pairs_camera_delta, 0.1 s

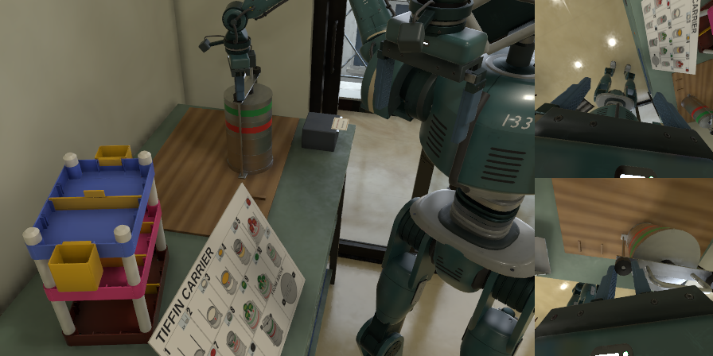R -75 -231 1355, 1 80 60, -16 -59 79, 27. L 201 -84 663, 1 80 60, -67 -44 60, 110. Base. Camera 916, -1 -80 -60

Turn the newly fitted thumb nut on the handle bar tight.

R: position x=+0 y=-1 z=+1 grip=-6 | L: position x=+0 y=-1 z=+1 | base forward=+0 left=+0 turn_left=+0.0
